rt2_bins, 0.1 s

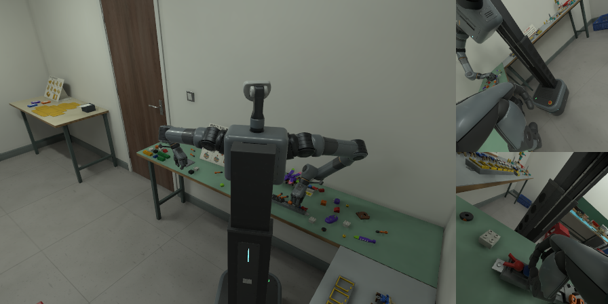R 250 -257 820, -1 0 -100, -80 60 1, 0, tips 17 39 105, 24 49 106, 6 44 68, -13 41 61. L 396 522 923, -1 -2 -100, 59 81 -2, 13, tips 17 -26 108, 26 -67 109, 6 -44 74, -13 -40 67. Base. Camera -1152 -69 1889, 87 15 -46, 17 -99 0

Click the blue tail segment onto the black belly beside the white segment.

0 128 127 127 128 128 128 255 128 128 128 128 128 128 128 128 128 128 129 127 128 128 128 128 128 128 218 128 128 128 128 128 128 128 128 128 128 128 128 128 128 128
